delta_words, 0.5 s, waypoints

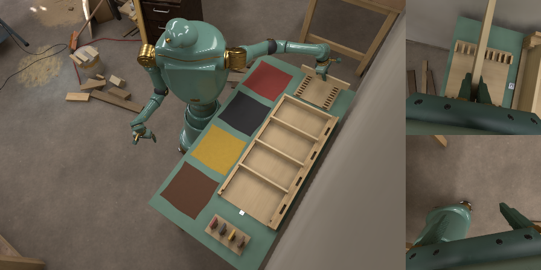R -535 1675 837, 0 100 0, -99 0 12, 110. L 615 1480 1115, 31 92 -22, -57 0 -82, 11. Base. Camera 2396, -8 89 45, 100 9 0

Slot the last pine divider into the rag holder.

R right 0 L left 116 up 5 near 165 tipaway 0 close 11 B500500500
